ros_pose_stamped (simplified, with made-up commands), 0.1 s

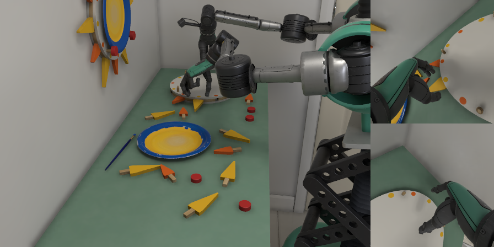R 682 -276 83, -9 16 -98, 43 -89 -18, 96, tips 16 -13 123, 23 100 126, 7 106 125, -10 40 66, -21 39 60. L 597 -39 53, -1 3 -100, -94 -33 0, 53, tips 14 -12 125, 23 -80 126, 6 -80 126, -10 -42 60, -22 -40 54. Base. Camera 18 1131 603, 42 -78 -46, -89 -46 -3
right_pose: {position: {x: 0.6815, y: -0.2759, z: 0.0833}, orientation: {x: -0.971, y: -0.223, z: 0.025, w: 0.086}}
right_gripper: {position: 0.0960}
right_thumb: {thumb_x: 0.0155, thumb_y: -0.0126, thumb_z: 0.1227}
right_index: {index_x: 0.0234, index_y: 0.1004, index_z: 0.1260}
right_middle: {middle_x: 0.0066, middle_y: 0.1060, middle_z: 0.1251}
right_ring: {ring_x: -0.0098, ring_y: 0.0401, ring_z: 0.0662}
right_little: {little_x: -0.0210, little_y: 0.0388, little_z: 0.0596}
left_pose: {position: {x: 0.5975, y: -0.0392, z: 0.0533}, orientation: {x: -0.815, y: 0.579, z: 0.011, w: 0.008}}
left_gripper: {position: 0.0530}
left_thumb: {thumb_x: 0.0136, thumb_y: -0.0122, thumb_z: 0.1246}
left_index: {index_x: 0.0230, index_y: -0.0803, index_z: 0.1260}
left_middle: {middle_x: 0.0061, middle_y: -0.0801, middle_z: 0.1256}
left_ring: {ring_x: -0.0104, ring_y: -0.0420, ring_z: 0.0599}
left_little: {little_x: -0.0220, little_y: -0.0401, little_z: 0.0544}
base: {forward: 0.0000, left: 0.0000, turn_left: 0.000}

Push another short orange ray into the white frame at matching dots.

right_pose: {position: {x: 0.6860, y: -0.2757, z: 0.0842}, orientation: {x: -0.947, y: -0.308, z: 0.030, w: 0.087}}
right_thumb: {thumb_x: 0.0155, thumb_y: -0.0127, thumb_z: 0.1235}
right_index: {index_x: 0.0239, index_y: 0.1053, index_z: 0.1242}
right_middle: {middle_x: 0.0066, middle_y: 0.1058, middle_z: 0.1250}
right_ring: {ring_x: -0.0099, ring_y: 0.0402, ring_z: 0.0654}
right_little: {little_x: -0.0211, little_y: 0.0393, little_z: 0.0592}
left_pose: {position: {x: 0.5974, y: -0.0390, z: 0.0644}, orientation: {x: -0.764, y: 0.645, z: 0.011, w: 0.009}}
left_gripper: {position: 0.0533}
left_thumb: {thumb_x: 0.0146, thumb_y: -0.0124, thumb_z: 0.1246}
left_index: {index_x: 0.0232, index_y: -0.0810, index_z: 0.1260}
left_middle: {middle_x: 0.0061, middle_y: -0.0807, middle_z: 0.1255}
left_ring: {ring_x: -0.0105, ring_y: -0.0402, ring_z: 0.0638}
left_little: {little_x: -0.0215, little_y: -0.0397, little_z: 0.0572}
base: {forward: 0.0001, left: -0.0002, turn_left: -0.001}
